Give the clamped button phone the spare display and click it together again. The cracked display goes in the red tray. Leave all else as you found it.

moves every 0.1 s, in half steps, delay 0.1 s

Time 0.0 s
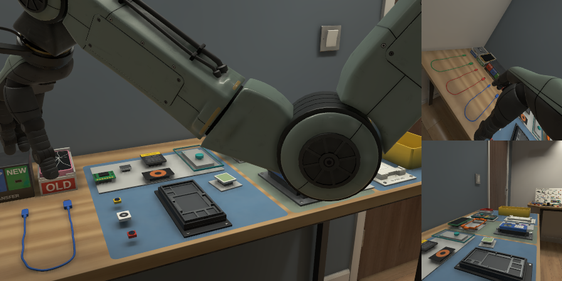C520 R438552380500600500430500572115t519487648i527625649m505626650r484626645e536537346

hold
B500500498
B500500493
B500500486
B500500479
R501500503 B500500473
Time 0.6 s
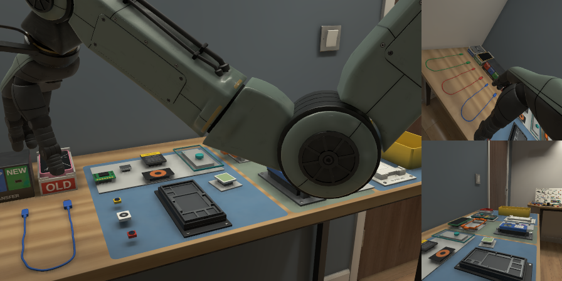C520 R440552386500600500433500574115t519487648i527625649m505626650r484626645e537537349

B500500467
R502500501 B500500461
R502500501 B500500456
B500500451
B500500446
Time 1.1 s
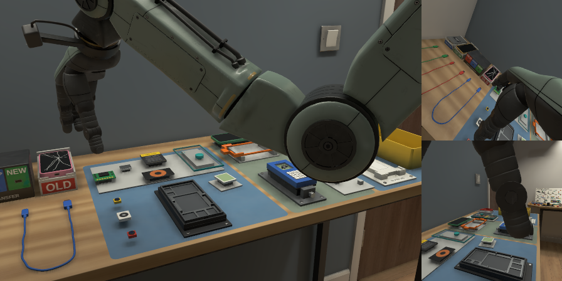C520 R452553411500600500445500584115t519487648i527625649m505626650r484626645e542537360

B500500442
R502500501 B500500439
B500500437
B500500435
B500500433
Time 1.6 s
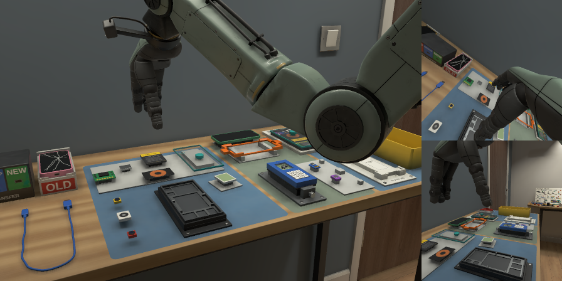C520 R481553448500600500469500595115t519487648i527625649m505626650r484626645e553537374

B500500432
B500500432
B500500433
B500500434
B500500436
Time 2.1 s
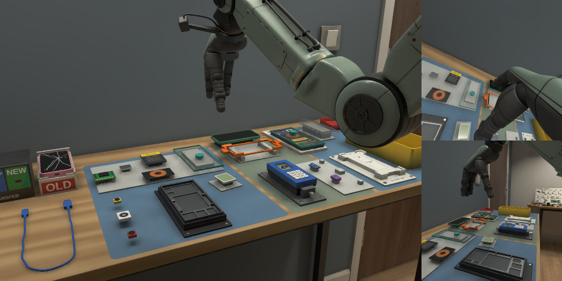C520 R514553474500600500492500600115t519487648i527625649m505626650r484626645e569537386

B500500439
B500500442
B500500446
B500500450
B500500455
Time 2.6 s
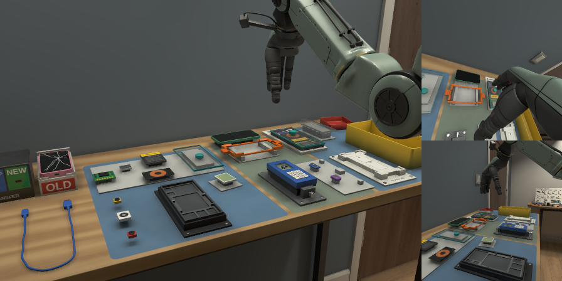C520 R550553490500600500513500599115t519487648i527625649m505626650r484626645e584537392

R498498499 B500500461
B500500467
B500500472
B500500478
B500500485
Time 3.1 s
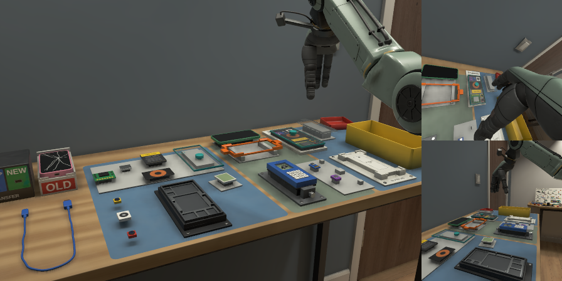C520 R571552496500600500525500597115t519487648i527625649m505626650r484626645e592537395

R497500501 B500500492
B502500497
B509500497
B520500493
R502504504 B530500488
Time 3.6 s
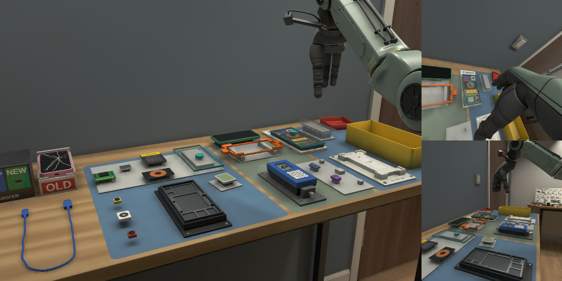C520 R575552500500600501528499596115t519487648i527625649m505626650r484626645e595537399

B539499485
B547499481
B553499480
B557499479
R502500501 B558499478
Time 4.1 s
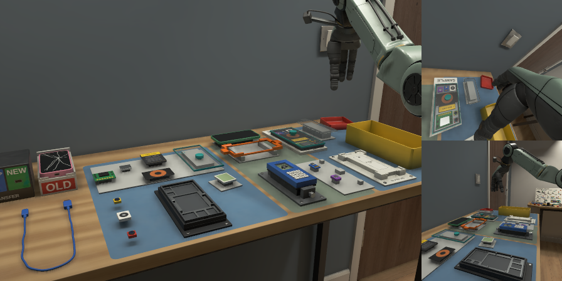C520 R599552531500600500535500594115t519487648i527625649m505626650r484626645e609537424

B557499478
B554499479
B548499481
B541499484
B533500488
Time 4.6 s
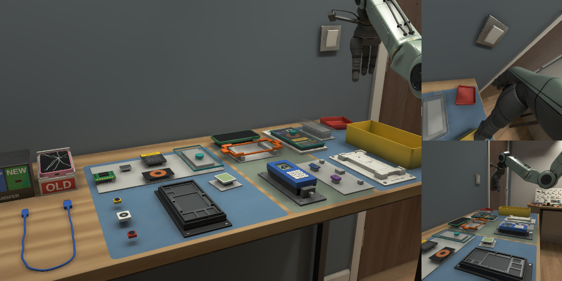C520 R621553555500600500542500591115t519487648i527625649m505626650r484626645e625537451

B523500492
B512500495
hold
hold
hold
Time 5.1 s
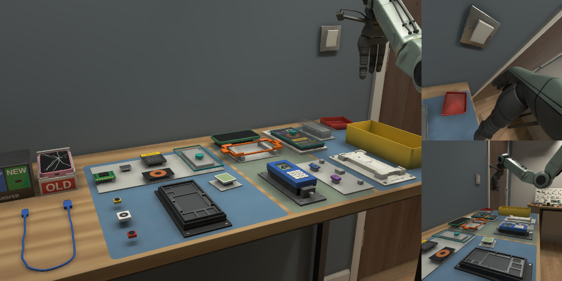C520 R627552560500600500543500590115t519487648i527625649m505626650r484626645e629537457

hold
hold
hold
hold
hold
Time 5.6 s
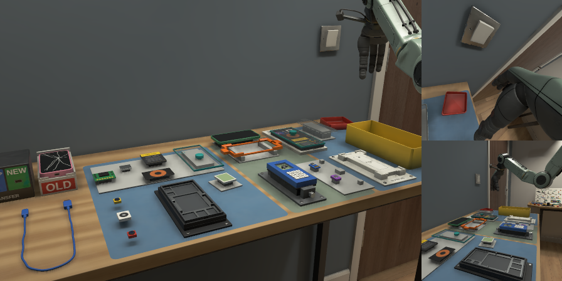C520 R627553560500600500543500590115t519487648i527625649m505626650r484626645e629537457

hold
Ri501500500r500490501
Ri502500500m502500500r500456495
Ri503500500r502427464
Rm502500500r503440441
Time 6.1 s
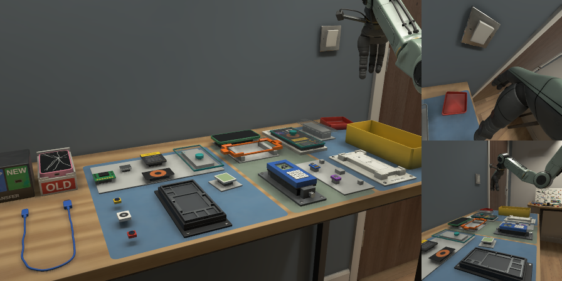C520 R627553560500600500543500590115t519487648i529625649m507626650r484576636e629537457

Rr503472448
Rm501500500r501496472
Rr500500490
Rr500500495
R496502495500494500500t500503501i500494501m500497500
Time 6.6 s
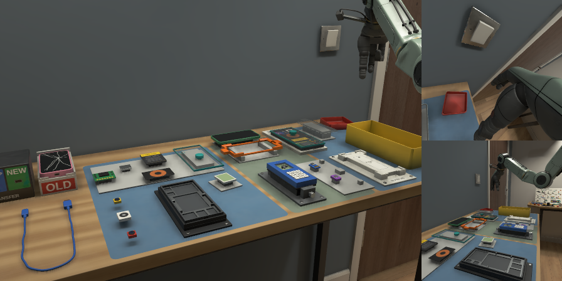C520 R627552560500600500543500590115t519487647i530625649m508626650r487548581e629537457

R489504485500486500500t500507501i500491501m500493500r500500499
R479510471500474500500t500509501i500489500m500490500
R467514456500462500500t500510500i500490500m500489500
R460518446500452500500t500510500i500490500m500490500
R456518443500448500500t500510500i500490500m500490500
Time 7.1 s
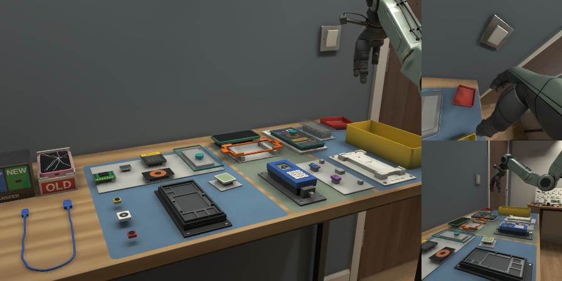C520 R618556549501600500510500599087t520502649i530607650m508610650r487548580e630543447

R455520442499446502500t500511500i500490500m500490500
R455520442499446502500t500511500i500496500m500489500
R456520441499446502500t500504500i500496500m500495500
R456520441499446502500t500503500i500497500m500496500
R456520441499446502500t500502500i500498500
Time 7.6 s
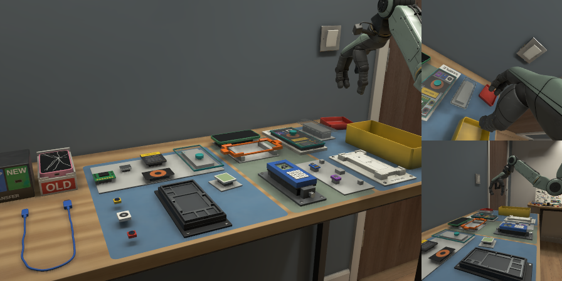C520 R607561535501600501465499594068t520512649i530598650m508599650r487548580e633548435

R455520442499446502500t501517498i500493499m500491498r500501497
R453520441497444501500t500501500i500499500m500499500r500501500
R455520442497446501500t500498500r500500501
R455520442499446502500
R455520442499446502500
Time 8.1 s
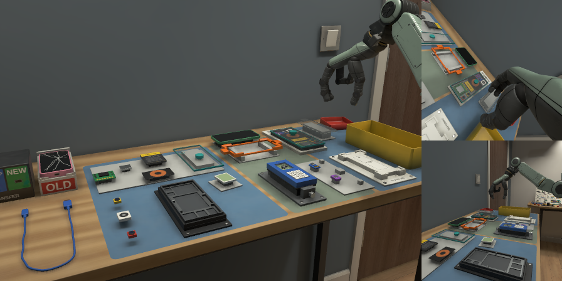C520 R594566519501600501423500564062t520516649i530596650m508597650r487549580e633551429

R456520441497446501500
R454520439497446501500
R453520441497444501500
R455520442497444501500
R455520442497446501500
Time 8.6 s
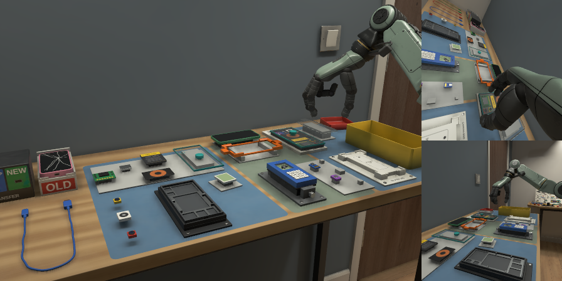C520 R581572501501600501401500512062t520516649i530597650m508597650r487549580e631551427

R455520442497446501500
R455520442497446501500
R453520441499446502500
R449522436499452502500
R443522427498464499500
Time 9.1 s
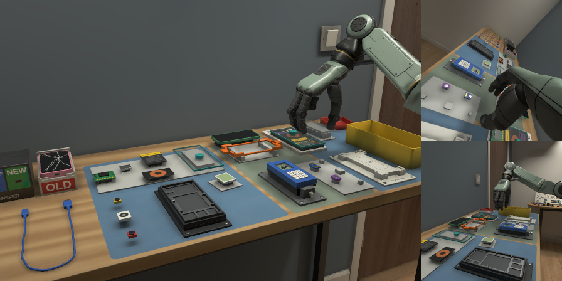C520 R569577486500600501405500468062t520516649i530597650m508597650r487549580e627551426

R441520420498476499500
R439520419
R440520422
R443518424
R453514438
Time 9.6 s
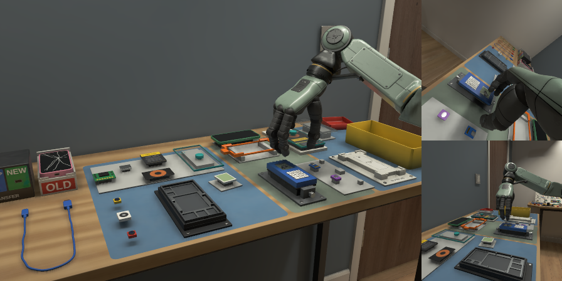C520 R551583463501600501410501457062t520516649i530597650m508597650r487549580e625553416

R468510458
R481506478
hold
R498500499
hold
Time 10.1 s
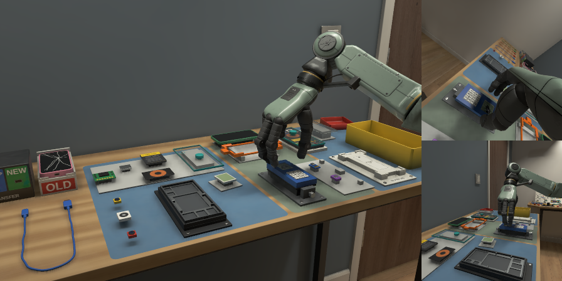C520 R547584458500600500409500458062t520516649i530597650m508597650r487549580e626553414

hold
hold
R508512488499502502500
R513524477
R512528479500502500500
R507526486t500502500i500498500m500498500
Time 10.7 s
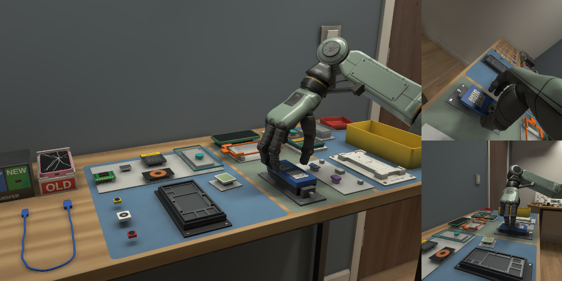C520 R549589455500600500409500459062t520516649i530597650m508597650r487549580e629554410

R503518492t500505500i500495500m500495500
R501510498
Rt500504500i500495500m500495500
Rt500504500i500495500m500495500
Ri501500500m501500500
